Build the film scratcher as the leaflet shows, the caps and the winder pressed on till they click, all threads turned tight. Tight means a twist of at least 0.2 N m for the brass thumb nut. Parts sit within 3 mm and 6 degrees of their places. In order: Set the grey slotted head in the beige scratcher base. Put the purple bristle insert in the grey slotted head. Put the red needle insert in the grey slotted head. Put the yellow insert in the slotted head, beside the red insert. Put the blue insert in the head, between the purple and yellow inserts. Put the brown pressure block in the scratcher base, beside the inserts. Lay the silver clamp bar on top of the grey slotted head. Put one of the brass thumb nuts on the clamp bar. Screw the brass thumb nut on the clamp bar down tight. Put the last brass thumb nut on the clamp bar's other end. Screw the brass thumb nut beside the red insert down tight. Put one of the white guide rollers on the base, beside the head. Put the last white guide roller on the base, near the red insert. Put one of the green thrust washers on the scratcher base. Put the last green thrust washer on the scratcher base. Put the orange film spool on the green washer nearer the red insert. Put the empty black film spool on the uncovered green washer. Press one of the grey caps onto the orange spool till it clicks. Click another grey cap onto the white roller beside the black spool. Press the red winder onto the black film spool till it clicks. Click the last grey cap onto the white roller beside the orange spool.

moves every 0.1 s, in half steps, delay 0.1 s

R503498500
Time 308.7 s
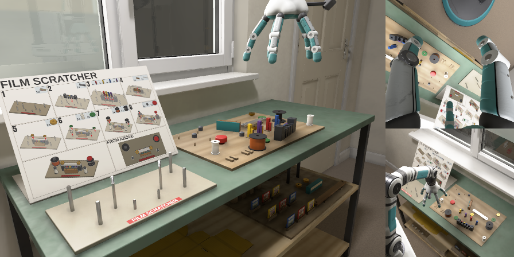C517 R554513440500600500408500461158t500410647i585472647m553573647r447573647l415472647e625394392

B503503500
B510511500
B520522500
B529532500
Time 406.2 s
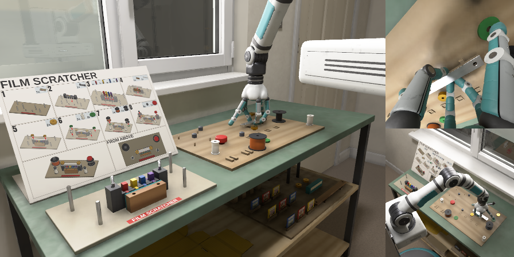C517 R557581528500600500566500425020t500483647i604466637m510516646r490516647l399467639e580441466

R501484499r504489495l499500500
R501478499
R501476499
R501478499m497492496l500500499
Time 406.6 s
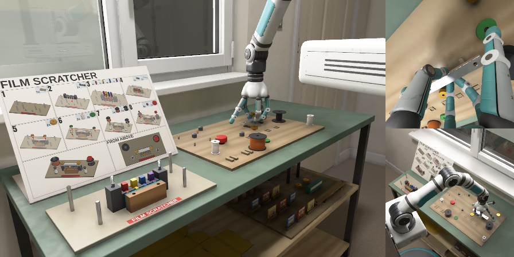C517 R557578528500600500566500425020t500483647i600467640m511516646r490515647l401468641e580438465

R501484499l502500501
Rl504501502
Rl506502503
R503498500
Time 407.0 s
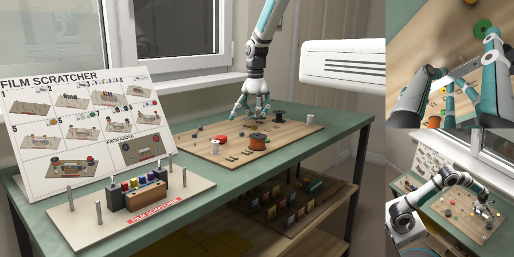C517 R557575528500600500566500425020t500483647i600467640m511516646r490515647l402468641e581436464

R503496500r503488494l505502502
R503484500l505502502
R501468499
R498440493500496500500
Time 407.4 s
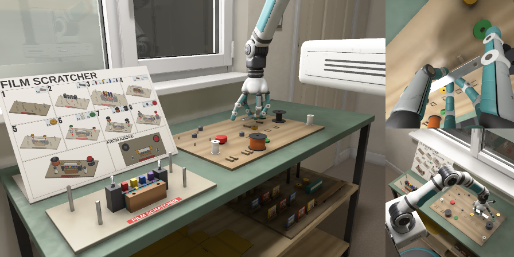C517 R557574528500600500566500425020t500483647i600467640m511516646r490515647l409471644e581436464

R491420484500490500500
R480418466500478500500m498491496
R467432447500464500500
R450456423500450500500
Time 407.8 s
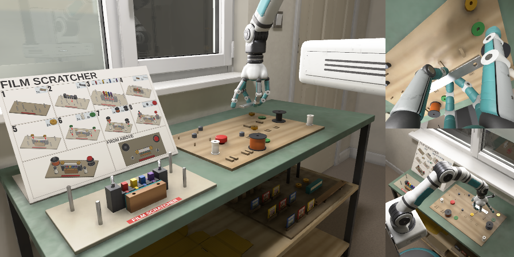C517 R555560525500600500572500431020t500482647i600467640m511516646r490515647l411471645e581425457

R438480407497438500500
R432492396497432500500
R430496392500428500500
R430498389500428500500
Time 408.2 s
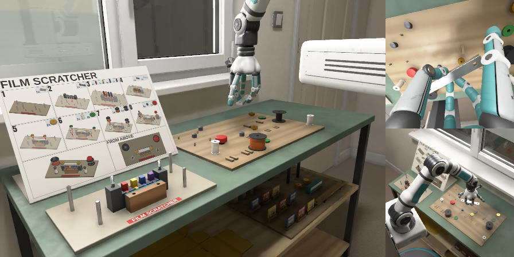C517 R542554506500600500595500468020t500482647i600467640m511515646r490515647l411471645e576416446

R430498389497428500500
R429498391497426500500
R429498391497426500500
R429498391497428500500
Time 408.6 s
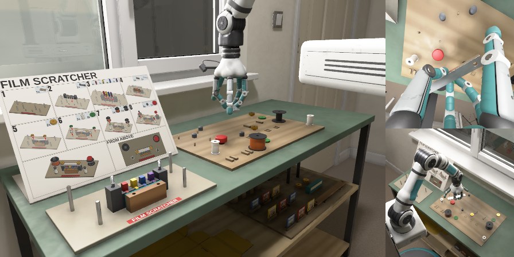C517 R526554482501600500597499523020t500482647i600467640m511515646r490515647l411471645e568411434

R429498391497428500500
R427498392497428500500t500513493m499491496
R429498391497428500500
R429498391497426500500
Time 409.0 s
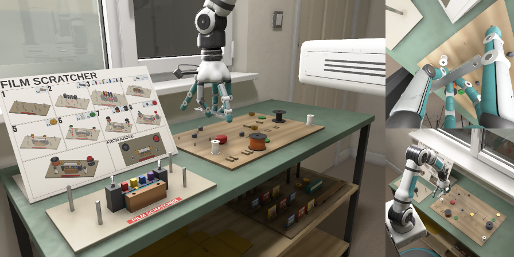C517 R510554458502600500571498571020t500482647i600467640m511515646r490515647l411471645e560410423

R427498392497426500500
R427498392496428499500
R429498391496428499500
R426498391496428502500m499492497r502488495
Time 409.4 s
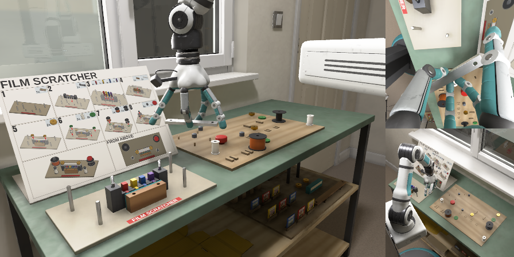C517 R494554434504600500523499597020t500482647i600467640m511515646r490515647l411471645e552412412

R427498389494428500500
R430498392494428500500
R433500398494432500500
R443504411496442499500
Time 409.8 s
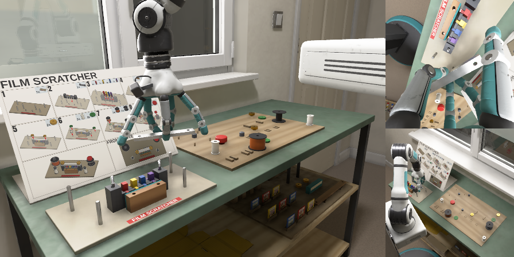C517 R478554411504600499468502595021t500482647i600467640m511515646r490515647l411471645e544416400

R454512429497452500500
R468528452497466500500
R483540471497480500500
R495534488
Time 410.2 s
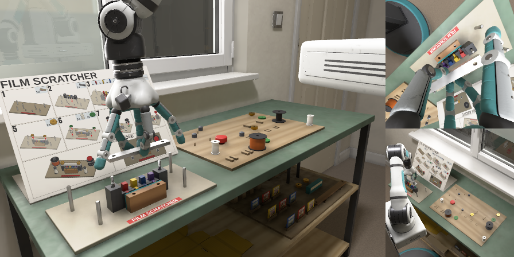C517 R467557395506600499436504577021t500482647i600467640m511515646r490515647l411471645e537424393

R500522497
R501508501
hold
hold
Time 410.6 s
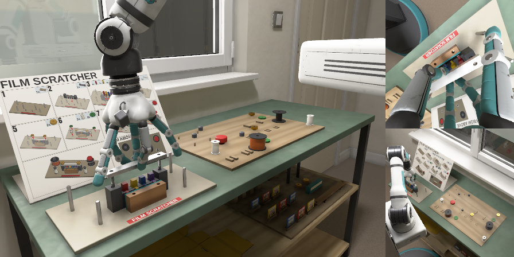C517 R466563393506600499433505574021t500482647i600467640m511515646r490515647l411471645e534428392

hold
R501500499503500503500
R501504499504502504500
R501506499
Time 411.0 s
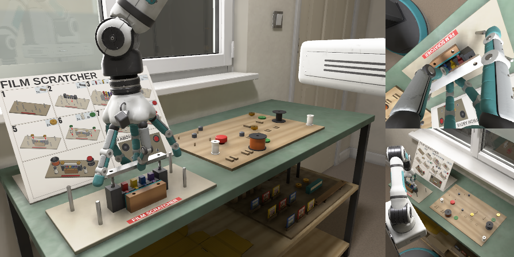C517 R466564393505600500434503575021t500482647i600467640m511515646r490515647l411471645e534428392

R503506500
R503506500
R503506500
hold
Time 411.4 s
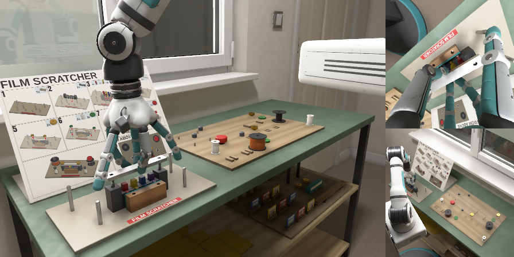C517 R466565393504600500434502575021t500482647i600467640m511515646r490515647l411471645e534428392

hold
hold
R501502499
R501506499
R503508500
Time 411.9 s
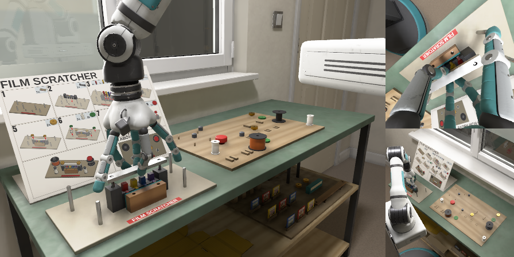C517 R466566393504600500434502575021t500482647i600467640m511515646r490515647l411471645e534429392

R503508500
R503508500r501488495
R503506500
hold
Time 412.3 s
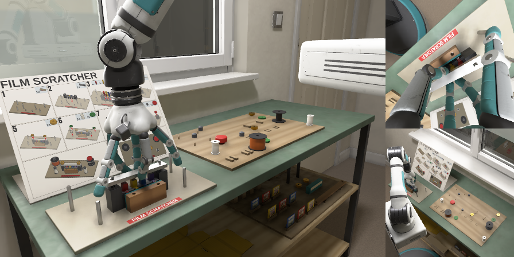C517 R466569393504600500434502575021t500482647i600467640m511515646r490515647l411471645e533430392

R500500500
hold
R503498500
R503498500
R503504500
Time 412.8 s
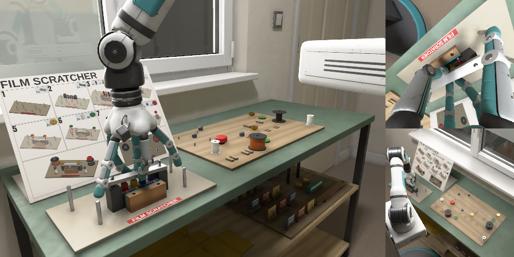C517 R466569393504600500434502575020t500482647i600467640m511515646r489515647l411471645e532431392

R503508500
R503508500
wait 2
R503504500
R503502500
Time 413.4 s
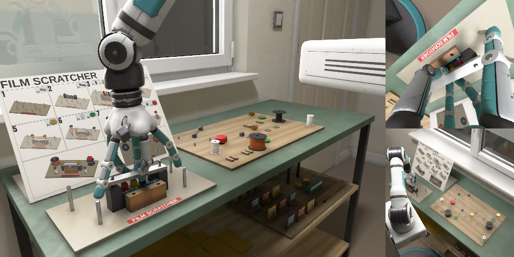C517 R466569393504600500434502575020t500482647i600467640m511515646r489514647l411471645e532431392

R504502498500498500500m501493498r501488494
R504502498500496500500
R504504498
hold
hold
